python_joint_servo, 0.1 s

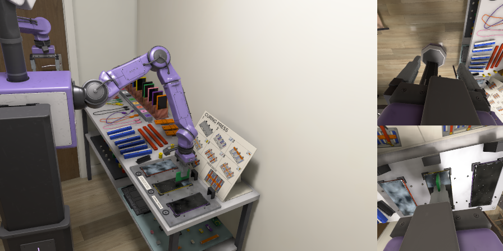R joints 145 56 -84 111 82 -37 -69, -5 -604 57, 0 0 -100, -98 -22 0, 4. L joints 142 -13 37 68 12 -90 67, 515 -44 374, 0 0 -100, 0 -100 0, 94. Torso joints 831. Base. Camera -1060 -197 923, 82 -32 -48, -32 -94 9
right.servo_j([2.529, 0.986, -1.469, 1.933, 1.425, -0.649, -1.196])
right.gripper.move(0.004)
left.servo_j([2.480, -0.220, 0.654, 1.180, 0.214, -1.564, 1.173])
left.gripper.move(0.094)
torso.move(0.831)
base.move(0.000, 0.000, 0.000)

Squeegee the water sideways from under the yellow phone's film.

right.servo_j([2.538, 1.047, -1.531, 1.878, 1.441, -0.699, -1.218])
right.gripper.move(0.000)
left.servo_j([2.480, -0.224, 0.656, 1.176, 0.216, -1.568, 1.177])
